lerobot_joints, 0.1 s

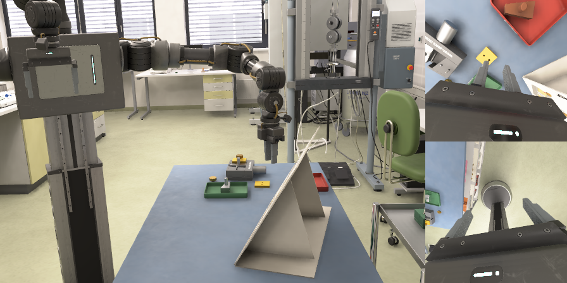R joints 152 7 -126 124 -34 39 -154, 379 -80 413, 0 0 -100, 0 -100 0, 110. L joints 75 77 -90 85 -76 -3 6, 410 616 108, 0 1 -100, 100 -3 0, 32. Torso joints 848. Base. Camera 1673 -184 562, -88 40 -25, 42 90 -4
{"right_j1.pos": 152.5, "right_j2.pos": 7.2, "right_j3.pos": -126.3, "right_j4.pos": 123.5, "right_j5.pos": -34.4, "right_j6.pos": 39.3, "right_j7.pos": -154.2, "right_grip.pos": 100, "left_j1.pos": 75.4, "left_j2.pos": 76.6, "left_j3.pos": -90.0, "left_j4.pos": 85.2, "left_j5.pos": -75.6, "left_j6.pos": -2.6, "left_j7.pos": 6.3, "left_grip.pos": 29, "t1.pos": 847.8, "forward.pos": 0.0, "left.pos": 0.0, "turn_left.pos": 0.0}

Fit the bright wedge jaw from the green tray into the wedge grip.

{"right_j1.pos": 152.5, "right_j2.pos": 7.2, "right_j3.pos": -126.3, "right_j4.pos": 123.5, "right_j5.pos": -34.4, "right_j6.pos": 39.2, "right_j7.pos": -154.2, "right_grip.pos": 100, "left_j1.pos": 74.0, "left_j2.pos": 77.4, "left_j3.pos": -89.2, "left_j4.pos": 97.8, "left_j5.pos": -75.8, "left_j6.pos": -5.3, "left_j7.pos": 9.1, "left_grip.pos": 29, "t1.pos": 847.8, "forward.pos": 0.1, "left.pos": 0.0, "turn_left.pos": 0.0}
